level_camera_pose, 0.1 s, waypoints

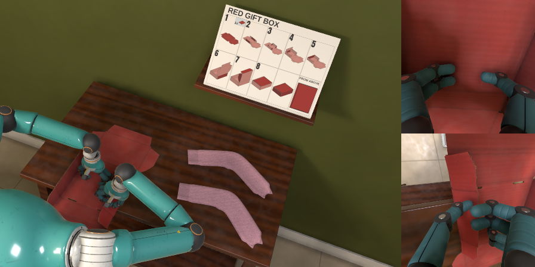R -157 1410 864, -25 97 8, -91 -26 32, 0, tips 0 0 145, 12 11 108, -12 12 108. L -236 1453 992, 1 100 0, -95 1 31, 41, tips 0 29 129, 12 -29 130, -12 -29 130. Base. Camera 1455, 10 74 66, 99 -13 0
R461852466475597508409474532000t500500500i500500500m500500500 L441863498501600500405501531041t500500500i500500500m500500500 B500500500

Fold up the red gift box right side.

R462852465475597507409474531000t500503499i500501500m500501500 L441865498501600500405501531046t500501501i500494503
